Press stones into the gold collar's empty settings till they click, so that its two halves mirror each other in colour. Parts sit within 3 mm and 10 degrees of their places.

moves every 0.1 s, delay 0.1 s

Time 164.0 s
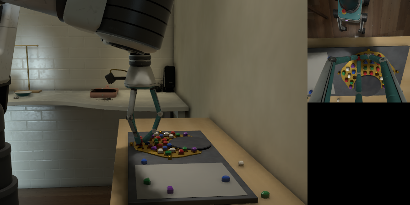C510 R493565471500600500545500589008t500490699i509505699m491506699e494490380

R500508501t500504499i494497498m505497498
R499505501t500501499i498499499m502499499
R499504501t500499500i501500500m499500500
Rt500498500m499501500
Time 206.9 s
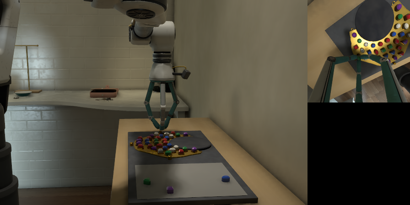C510 R509564507500600500416500446011t500488699i510506699m491506699e496473418

hold
hold
R499500500
R499500499
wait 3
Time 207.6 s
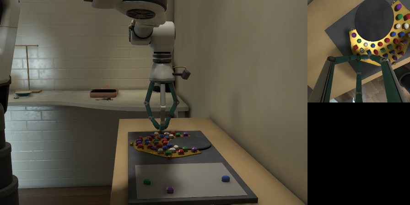C510 R509565507500600500416500446011t500488699i510506699m491506699e496473418

hold
R499503501t500504499i491496497m506496498
R498506501t500505498i490495496m507496497
R498509501
R499508500t500504499i493496497m506498498
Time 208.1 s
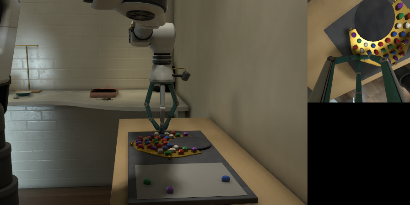C510 R509566507500600500416500446009t500488699i509506699m491505699e496474418

R499506500t500501500i498498499m501501500
R499505500t500497501i504501502m496502502
Rt500496501i504502502m495503502
Rt500496500i504502501m496502501
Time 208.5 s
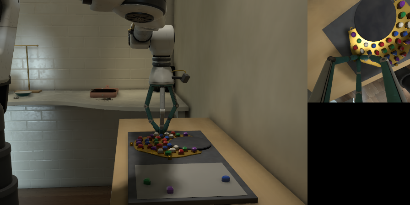C510 R509568507500600500416500446010t500488699i510506699m491505699e495475418

R499500500t500497500i503501500m497502500
R499496501
R499491501i502501500m497502500
R499488501
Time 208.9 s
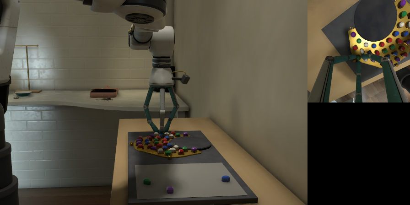C510 R509567507500600500416500446019t500484699i513508700m487507699e495475418

R499488499i501500500m499501500
R498490498t500502500i497498500m502499500
R498494497t500504500i495497500m504498500e501494498
R497498498t500504500i495497500m504498500
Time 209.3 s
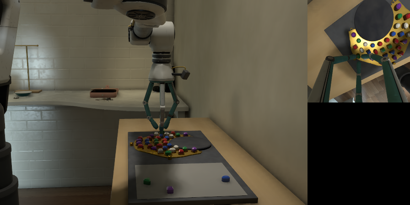C510 R508564507500600500416500446017t500485699i512507700m487508699e496473417

R498501498t500504500i495497500m504498500
R498502499t500504500i495497500m504498500
R499503500t500504500i495497500m504498500
R499503500t500504500i496497499m504497500
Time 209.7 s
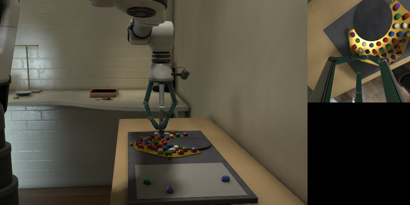C510 R508565506500600500416500446003t500491699i505503700m493504699e496472417

R499507501t500504500m504497500
R499510500t500504500i497499500m505497500
R498514500t500504501
R498517499t500502500i495497498m505497498
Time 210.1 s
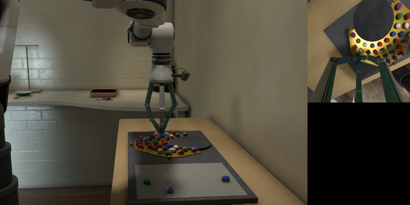C510 R508566506500600501416501446000t500495699i505504701m494503701e496473417

Rt500505498i490493495m510494495
R497517498
hold
Rt500504500
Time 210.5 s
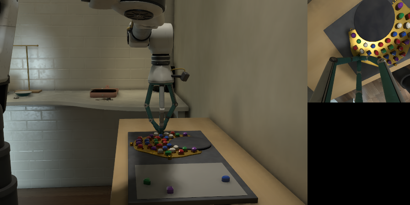C510 R508567506501600501416501446000t500497697i504504700m494505699e496474417

hold
hold
R498497499t500499501i495495497m506495498
R497480499t500482503i511505500m490505500
R496464498t500465503i530516500m472516501
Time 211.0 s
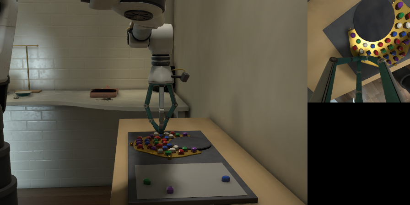C510 R508566506500600501416501446000t500496697i504503700m494504699e496474417

R494453495t500463501i534520500m467520500e504471491
R488451488
R484453482
R479456476m497501500
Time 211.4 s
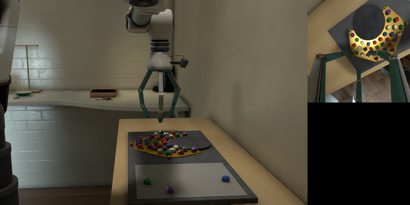C510 R506552504500600500416500446077t500454700i538522699m462523699e497464412

R477461473
R477468472
R479476475
R483483481
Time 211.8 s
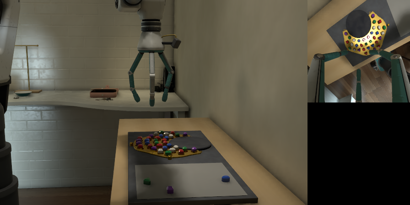C510 R500540496500600500416500446080t500453700i540523699m460523699e498458404

R488490487
R493495494
hold
hold
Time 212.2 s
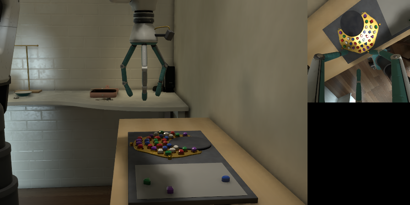C510 R495536490500600500416500446080t500453700i540523699m460523699e498456398

R499499501
hold
hold
hold
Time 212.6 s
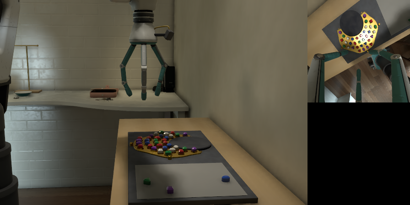C510 R495536490500600500416500446080t500453700i540523699m460523699e498456399

hold
hold
hold
hold
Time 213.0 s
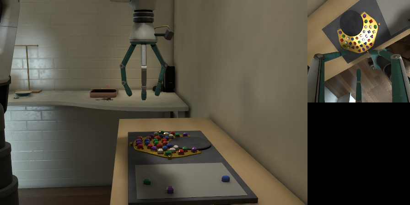C510 R495536490500600500416500446080t500453700i540523699m460523699e498456399

done
